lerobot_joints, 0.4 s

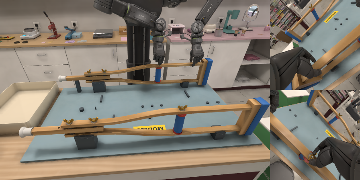R joints 93 4 -114 106 66 -70 105, 389 80 195, -31 -2 -95, 95 8 -31, 8, tips 11 24 105, 13 53 106, 5 37 63, -8 34 56, -17 33 50. L joints -51 132 6 131 28 -35 111, 387 283 175, -21 0 -98, -98 0 21, 11, tips 12 -23 105, 12 -56 106, 6 -37 56, -8 -35 50, -18 -34 46. Torso joints 928. Base. Camera 1208 -119 551, -83 5 -55, 7 100 -1
{"right_j1.pos": 93.0, "right_j2.pos": 3.7, "right_j3.pos": -113.8, "right_j4.pos": 105.8, "right_j5.pos": 66.3, "right_j6.pos": -70.0, "right_j7.pos": 105.2, "right_grip.pos": 10, "right_thumb_x.pos": 11.5, "right_thumb_y.pos": 24.2, "right_thumb_z.pos": 104.8, "right_index_x.pos": 12.6, "right_index_y.pos": 53.2, "right_index_z.pos": 105.9, "right_middle_x.pos": 5.4, "right_middle_y.pos": 36.8, "right_middle_z.pos": 62.5, "right_ring_x.pos": -8.4, "right_ring_y.pos": 34.0, "right_ring_z.pos": 55.9, "right_little_x.pos": -17.4, "right_little_y.pos": 33.2, "right_little_z.pos": 49.7, "left_j1.pos": -51.4, "left_j2.pos": 132.4, "left_j3.pos": 5.7, "left_j4.pos": 130.8, "left_j5.pos": 28.0, "left_j6.pos": -34.8, "left_j7.pos": 110.6, "left_grip.pos": 14, "left_thumb_x.pos": 12.2, "left_thumb_y.pos": -22.5, "left_thumb_z.pos": 104.8, "left_index_x.pos": 12.5, "left_index_y.pos": -55.8, "left_index_z.pos": 105.9, "left_middle_x.pos": 5.6, "left_middle_y.pos": -36.9, "left_middle_z.pos": 56.0, "left_ring_x.pos": -8.2, "left_ring_y.pos": -35.2, "left_ring_z.pos": 50.0, "left_little_x.pos": -18.2, "left_little_y.pos": -33.7, "left_little_z.pos": 45.9, "t1.pos": 927.8, "forward.pos": 0.0, "left.pos": 0.0, "turn_left.pos": 0.0}

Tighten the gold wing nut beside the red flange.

{"right_j1.pos": 97.0, "right_j2.pos": -1.0, "right_j3.pos": -117.5, "right_j4.pos": 103.9, "right_j5.pos": 73.4, "right_j6.pos": -72.4, "right_j7.pos": 127.1, "right_grip.pos": 0, "right_thumb_x.pos": 26.9, "right_thumb_y.pos": 30.6, "right_thumb_z.pos": 103.3, "right_index_x.pos": 10.2, "right_index_y.pos": 53.6, "right_index_z.pos": 105.9, "right_middle_x.pos": 4.6, "right_middle_y.pos": 36.7, "right_middle_z.pos": 62.6, "right_ring_x.pos": -8.5, "right_ring_y.pos": 34.1, "right_ring_z.pos": 55.9, "right_little_x.pos": -18.0, "right_little_y.pos": 33.1, "right_little_z.pos": 49.1, "left_j1.pos": -51.7, "left_j2.pos": 132.5, "left_j3.pos": 5.8, "left_j4.pos": 130.7, "left_j5.pos": 28.1, "left_j6.pos": -34.8, "left_j7.pos": 110.6, "left_grip.pos": 0, "left_thumb_x.pos": 13.2, "left_thumb_y.pos": -26.4, "left_thumb_z.pos": 103.8, "left_index_x.pos": 12.6, "left_index_y.pos": -51.9, "left_index_z.pos": 104.9, "left_middle_x.pos": 5.6, "left_middle_y.pos": -36.9, "left_middle_z.pos": 58.0, "left_ring_x.pos": -8.2, "left_ring_y.pos": -34.2, "left_ring_z.pos": 52.0, "left_little_x.pos": -17.2, "left_little_y.pos": -33.6, "left_little_z.pos": 46.9, "t1.pos": 928.4, "forward.pos": 0.0, "left.pos": 0.1, "turn_left.pos": 0.0}
